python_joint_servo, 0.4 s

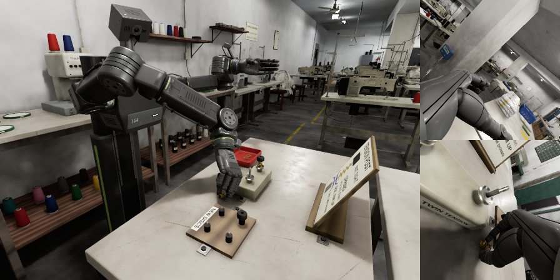R joints 113 15 -136 81 -101 75 -93, 612 -198 12, -17 -35 -92, 88 -48 2, 9, tips 11 23 104, 13 53 106, 5 37 63, -8 33 55, -18 33 50. L joints 94 58 -72 128 17 -78 164, 572 191 338, 85 -52 0, -52 -85 -2, 81, tips 13 10 103, 18 -89 104, 3 -90 105, -11 -90 102, -24 -88 86. Torso joints 621. Base. Camera 841 -642 348, -49 80 -34, 85 52 0
right.servo_j([1.972, 0.264, -2.376, 1.413, -1.766, 1.310, -1.626])
right.gripper.move(0.009)
right.move_thumb(0.011, 0.023, 0.104)
right.move_index(0.013, 0.053, 0.106)
right.move_middle(0.005, 0.037, 0.063)
right.move_ring(-0.008, 0.033, 0.055)
right.move_little(-0.018, 0.033, 0.050)
left.servo_j([1.633, 1.012, -1.256, 2.227, 0.301, -1.355, 2.860])
left.gripper.move(0.081)
left.move_thumb(0.013, 0.010, 0.103)
left.move_index(0.018, -0.089, 0.104)
left.move_middle(0.003, -0.090, 0.105)
left.move_ring(-0.011, -0.090, 0.102)
left.move_little(-0.024, -0.088, 0.086)
torso.move(0.621)
base.move(0.000, 0.000, 0.000)

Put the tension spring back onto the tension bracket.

right.servo_j([1.970, 0.264, -2.377, 1.414, -1.768, 1.309, -1.622])
right.gripper.move(0.000)
right.move_thumb(0.013, 0.030, 0.104)
right.move_index(0.014, 0.045, 0.106)
right.move_little(-0.017, 0.033, 0.050)
left.servo_j([1.633, 1.011, -1.256, 2.225, 0.301, -1.355, 2.859])
